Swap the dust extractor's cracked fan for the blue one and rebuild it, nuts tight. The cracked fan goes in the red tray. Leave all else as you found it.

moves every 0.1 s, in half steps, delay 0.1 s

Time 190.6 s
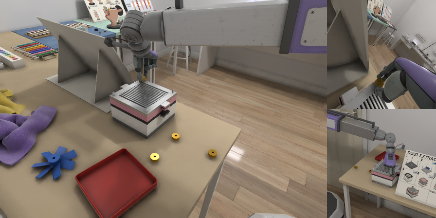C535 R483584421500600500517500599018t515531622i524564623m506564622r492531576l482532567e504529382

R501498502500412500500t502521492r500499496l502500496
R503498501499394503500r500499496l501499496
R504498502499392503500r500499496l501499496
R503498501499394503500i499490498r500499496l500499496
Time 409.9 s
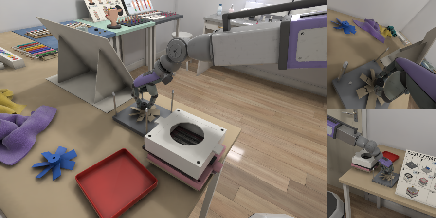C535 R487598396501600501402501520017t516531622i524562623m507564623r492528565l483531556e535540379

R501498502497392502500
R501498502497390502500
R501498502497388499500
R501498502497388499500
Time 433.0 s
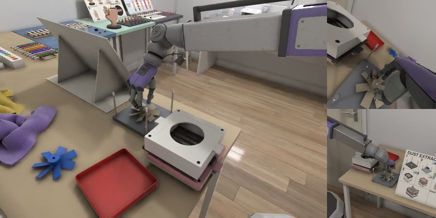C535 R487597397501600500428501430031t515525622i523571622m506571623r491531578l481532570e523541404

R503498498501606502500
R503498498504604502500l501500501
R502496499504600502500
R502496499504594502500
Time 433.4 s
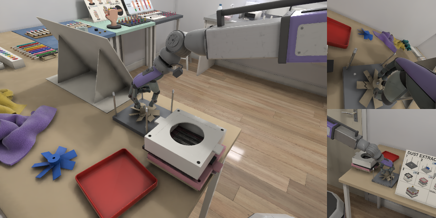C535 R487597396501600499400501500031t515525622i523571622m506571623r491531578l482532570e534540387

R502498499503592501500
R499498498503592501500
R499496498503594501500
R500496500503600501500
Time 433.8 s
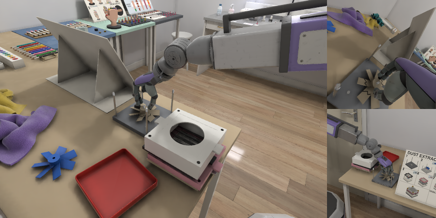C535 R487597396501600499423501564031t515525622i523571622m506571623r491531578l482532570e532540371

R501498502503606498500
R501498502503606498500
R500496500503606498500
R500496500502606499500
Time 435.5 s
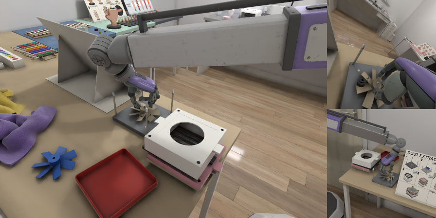C535 R487597396500600500594500533028t515526622i523570622m506568623r491531578l482532570e485542375

Rt500504500i500499500m500496500
Rm500496500
Rt500504500i500499500m500495500
Rm500496500
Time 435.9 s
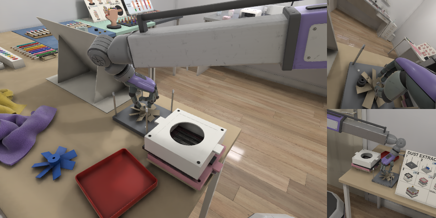C535 R487597396500600500594500533020t515531622i523569622m506564623r491531578l482532570e485542375

Rt500504500m500495500
Rt500503500m500495500
Rt500503500i501499500m500495500
Rt500503500m500495500
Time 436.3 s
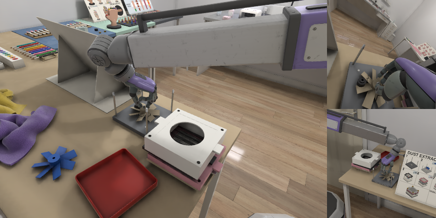C535 R487597396500600500594500533013t515535622i523569622m506558623r491531578l482532570e485542375

Rt500503500m500495500
Rt500503500i500499501
Rt499503500
Rt499504500i500497500
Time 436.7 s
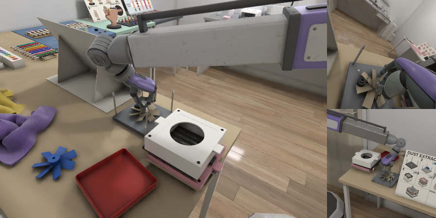C535 R487597396500600500594500533007t516538622i524568623m506552623r491531578l482532570e485542375

Rt500499500i500494499
Ri500493499
Ri500496500
Ri500498500
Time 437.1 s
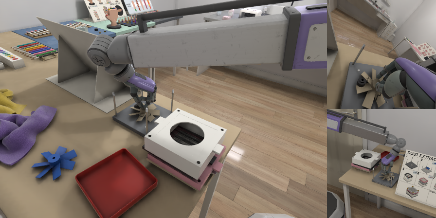C535 R487597396500600500594500533004t515538622i524562622m506552623r491531578l482532570e485542375

Ri500498500
Ri500496499
Ri500495499
Ri500495499
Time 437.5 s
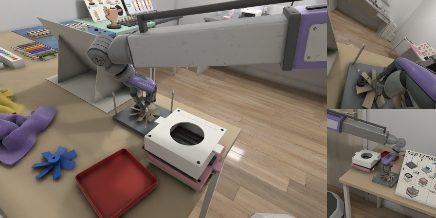C535 R487597396500600500594500533002t515538622i524558622m506551623r491531578l482532570e485542375

hold
Rt500502500i499499500m500499500
Rt501508497i499497499m500496498r500500497l501500499
Rt501510497i499496499m500495498r501499496l501499496
R503498501500480500500m500495498l502499496
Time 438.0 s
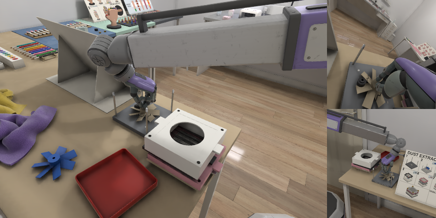C535 R487597396500600500594500533000t516540621i523553621m506550622r491531578l482532569e485542375

R503498501500440500500t501509496r500499496l502499496
R505498501501408502500t501510496i499498499m499497499r500499496l502500496
R505496501501396502500t501512495i499497499m499498499r500499496l501499496
R505496501500392500500t501514494i499497499m499497498r500499496l501499496
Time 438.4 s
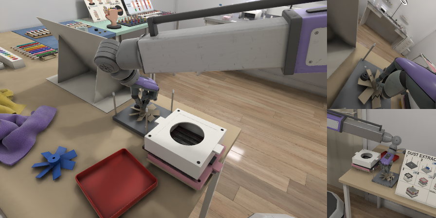C535 R486598396500600499569500572000t516542621i523550620m506545621r492530573l484531564e491541368

R505496501500392500500t501515493i499496499m500496498r500499496l500499496
R507498503501392502500t501516492i499495498m500496497r500499496
R507498503502394503500t500510495i500498499m500499499r500499496l500501499
R507498503501392502500t499506498i500499500m500501501r500500497
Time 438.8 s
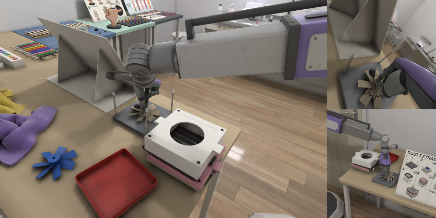C535 R487598396501600499497501600000t517543621i523551620m505544620r492529569l484530559e511541361

R504498502501394502500t499505499i500499500m501502502r500501499l500501503
R505498504499396503500r500501501l500501504
R505498504499404503500t499505498r500501502l500501505
R503498505500408504500
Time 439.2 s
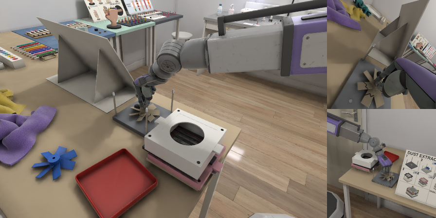C535 R487597396502600499429502571000t517543621i524553621m506545621r492529569l483531561e529540367

R500498504499408503500r500500501l500500503
R500498504499406503500
R500500504499404503500
R499500503499398503500
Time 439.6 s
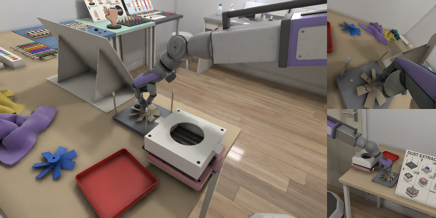C535 R487597396501600500401501511000t517543621i524552620m506545621r492530572l483531564e535540382

R499498503498392501500
R499498503498392501500m500501500
R498500501498394501500
R499500503497392499500
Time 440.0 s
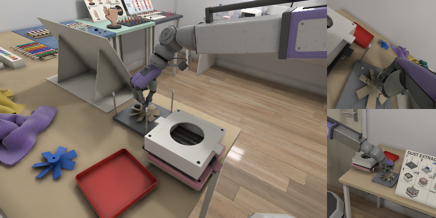C535 R487597396500600501421501438000t517543621i524552620m506545621r492530572l483531564e528540399

R499500503497392499500
R498500501497392499500
R497498499497392499500
R499498498499394498500
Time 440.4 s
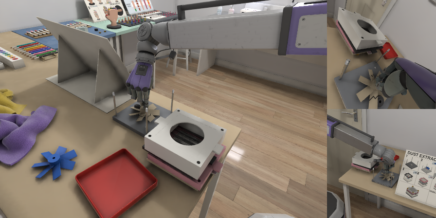C535 R487597397500600500487500401000t517543621i524552621m506545621r492530572l483531564e510541410

R499496498499424498500
R499492498499466498500
R500486500
R502480499500498500500
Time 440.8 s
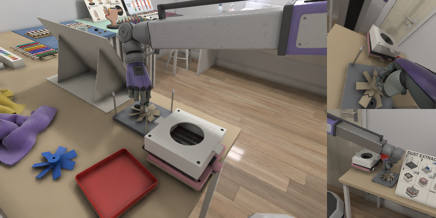C535 R487596396500600500531500405000t517543621i524552621m506546621r492530572l483531564e496541409

R502478499t499506498i499497499m500501500
R503480501t499507497r499500498
R503488501t499508497i499496499m500500499l501500500
R503494501r500500497l501500498
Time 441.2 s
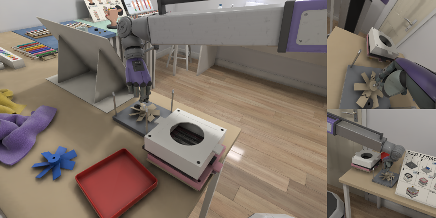C535 R487592396500600500531500405000t517544621i524553621m506546621r492530571l483531564e496538408

Rt499501500i500499500m500502502r500499496l501500497
Rm500503502r500500497l501500499
hold
Rt499498499i500502500m500506501r500501501l500500502
Rt499488501i501511502m500516502r500501503
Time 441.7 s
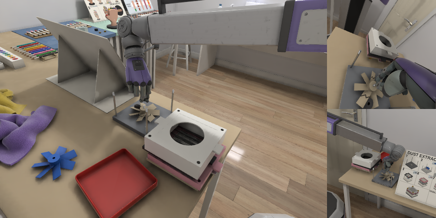C535 R487592396500600500531500405000t517543621i524553621m506548621r492529569l483531561e496537408

Rt498480501i500519503m500525503l500502508
Rt499480501i500517502m500521501r499501503
Rt499488500i499511500r499501503l500501506
Rr499501503
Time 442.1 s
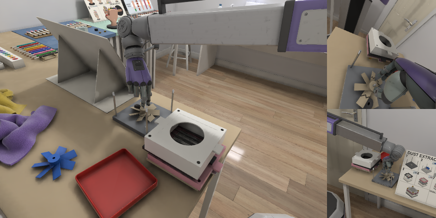C535 R487592396500600500531500405032t515524622i524571624m506572624r492531574l482532568e496537408

Rr500500502l500501502
Rr500500502l501501502
Rr500500502
Rr500500501
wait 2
R502504499
R502512499
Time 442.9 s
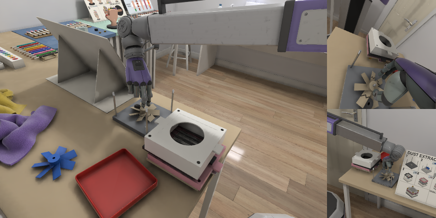C535 R487592396500600500531500405038t515521622i524574623m506574623r491531578l482532570e496537408

R503518501
R503520501
R503514501
R502506499
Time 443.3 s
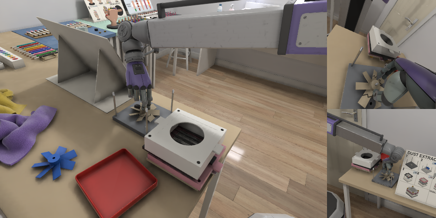C535 R487596396500600500531500405038t515521622i524574623m506574623r491531578l482532570e496541409

R502502499
hold
hold
hold
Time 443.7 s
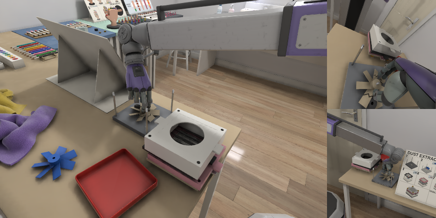C535 R487597396500600500531500405038t515521622i524574623m506574623r491531578l482532570e495542408

R503496501500504500500t500503500i500497500m500497499
R503494501500514500500t500505499i500498500m500496499r500500499
R503496501500548500500t500501500i500499500m500498500r500500499
R503498501500584500500t500501500i500499500
R504498500500604500500t501508498i499495499m500496499r500499498l501500498
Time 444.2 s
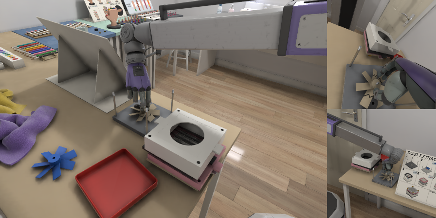C535 R487597396500600500516500401032t515525621i524572623m506571623r492531578l482532570e499542410

R504496500501608502500t500500501i500499500m500499500r499500500l500500501
R502496499501606502500t500504499i500498500m500497499r500500499l501500500
R502498499501606502500t499496501i501502500m500502500r500500501l500500501
R503498501501606502500i500501500
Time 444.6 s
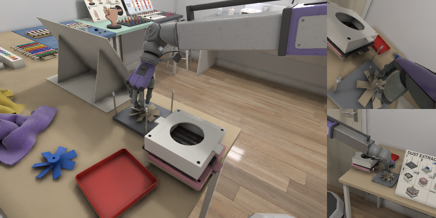C535 R487597396501600500444501417028t515527622i523570623m506569622r491531578l481532570e519541407

R504496500501606502500t500497501
R503498498502606503500
R502498499502606503500
R502496499503600501500
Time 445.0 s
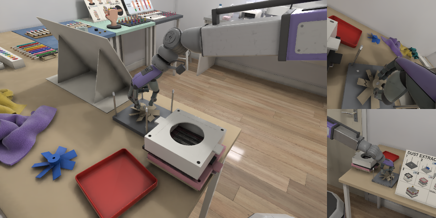C535 R487597397501600499402501481031t515525622i523571623m506571622r491531578l481532570e533540392

R502496499503596501500
R502496499504592502500
R501498497503590501500
R499498498503594501500
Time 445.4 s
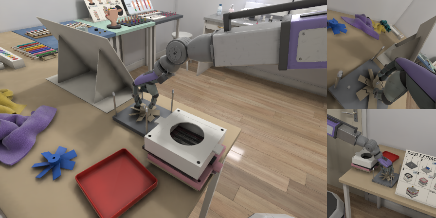C535 R487597396501600499413501550031t515525622i523571623m506571622r491531578l481532570e534540375

R500498500504600500500
R501496502503606498500
R501496502503608498500
R500496500503606498500
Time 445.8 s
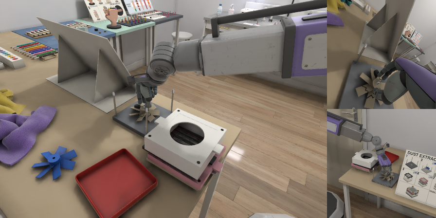C535 R487597396500600499477501597031t515525622i523571623m506571622r491531578l481532570e518540362

R500498500502606499500
R500498500502608499500
R501498502501608497500
R501498502500606496500
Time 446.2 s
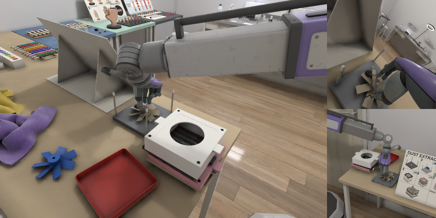C535 R487597396499600500543501590031t515525622i523571623m506571622r491531578l481532570e503541362

R501500502499606498500
R500498500499586498500
R500496500498546497500
R503496501499514498500
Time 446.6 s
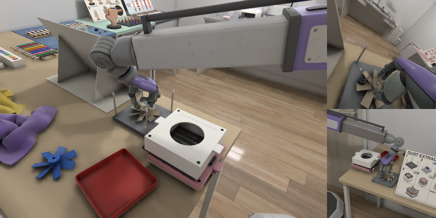C535 R487598396499600501592501539031t515525622i523571623m506571622r491531578l481532570e486542373

hold
R503498501
Rt500504500i500499500m500498500
Rt500506500i500497500m500496500
hold
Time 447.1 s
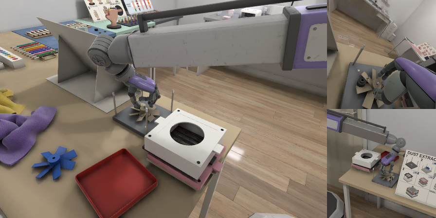C535 R487597396500600500594500533030t515525622i523571623m506571622r491531578l481532570e485542375

Rt500505500i500496501m500496501
Rt500504500i500497500m500496500
Rt500504500i500495500m500496500
Rt500504500i500493499m500495500
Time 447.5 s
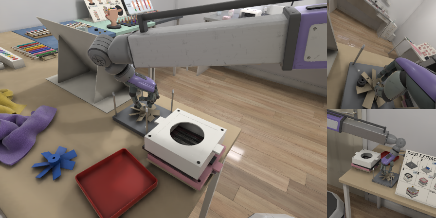C535 R487597396500600500594500533019t515532622i523567623m506566623r491531578l481532570e485542375

Rt500504500m500496500
Rt500504500i500495499m500496500
Rt500504500m500495500
Rt500504500i500498500
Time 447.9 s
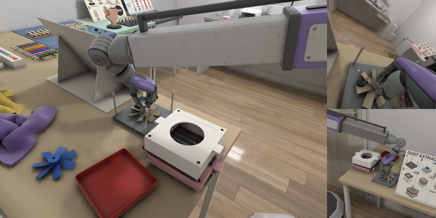C535 R487597396500600500594500533009t515537622i523560622m506560623r491531578l481532570e485542375

Rt500504500m500495500
Rt500501500m500495500
Rt500499499i500496499m500495500
R503498501500480500500
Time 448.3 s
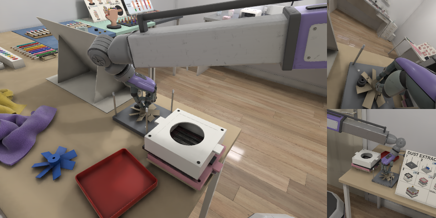C535 R487597396500600500594500533002t515539623i524558622m506554623r491531578l481532570e485542375

R503498501500440500500i500496499
R503498501500408500500t500503499i500499500
R504498500500396500500t501510497i499497499m500496498r500499497l501500499
R502496499501392502500t502517493i498494498m500493496r500499496l502499496
